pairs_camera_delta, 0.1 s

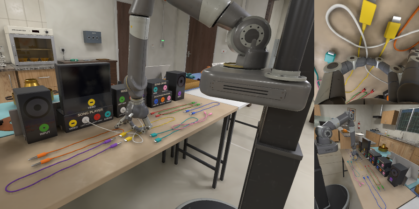R -97 138 930, 0 86 51, -90 -23 37, 0, tips 0 -12 156, 30 118 163, 0 6 159, -30 108 170. Base. Camera 437, 4 -95 -32

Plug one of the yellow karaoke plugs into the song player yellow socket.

position x=+2 y=+0 z=+0 rotation rx=+1.1 ry=-0.2 rz=+1.5 thumb thumb_x=+0 thumb_y=+19 thumb_z=-13 index index_x=+0 index_y=-8 index_z=+6 middle middle_x=+0 middle_y=-32 middle_z=-26 ring ring_x=+0 ring_y=-4 ring_z=+2 | base forward=+0 left=+0 turn_left=+0.0
